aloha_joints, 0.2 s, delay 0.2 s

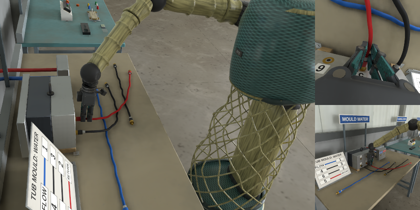R joints 99 3 41 61 -57 -52 45, 930 23 68, 8 0 -100, 1 100 0, 12. Torso joints 768. Camera 1036 1191 925, -30 -78 -54, -95 28 12
[1.733, 0.053, 0.715, 1.065, -0.990, -0.907, 0.780, 0.11, 0.768]

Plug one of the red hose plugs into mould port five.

[1.747, 0.064, 0.716, 1.103, -1.021, -0.883, 0.812, 0.00, 0.767]
